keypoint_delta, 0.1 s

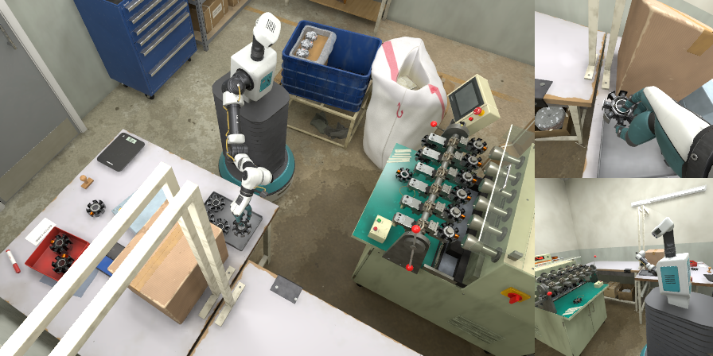R -102 1531 724, 20 95 -24, -77 0 -64, 11, tips 12 30 123, 20 67 125, 6 45 63, -10 42 57, -22 41 52. Base. Camera 2469, 0 85 53, 100 0 0

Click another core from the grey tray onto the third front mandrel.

R524453506497500500517500510t511527489i500471487m500500500r499500499l500501499 B500500500
